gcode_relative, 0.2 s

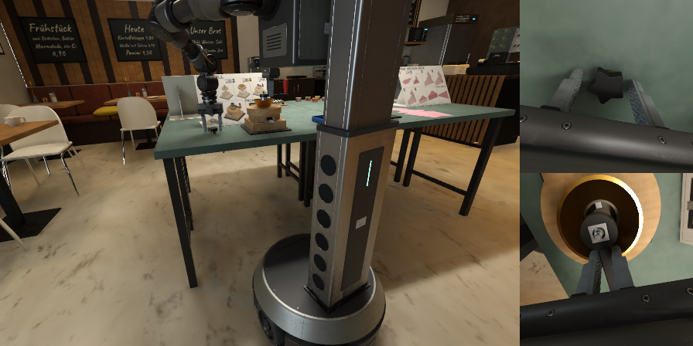R 460 -70 948, 0 0 -100, 97 -22 0, 15. L 534 216 804, 0 0 -100, -48 -88 0, 62. Base. Camera -562 578 1049, 80 -45 -40, -50 -86 -4

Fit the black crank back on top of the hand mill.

T1 G91 G1 X0.0 Y0.0 Z0.0 A0.0 B0.0 C0.0 S0.0
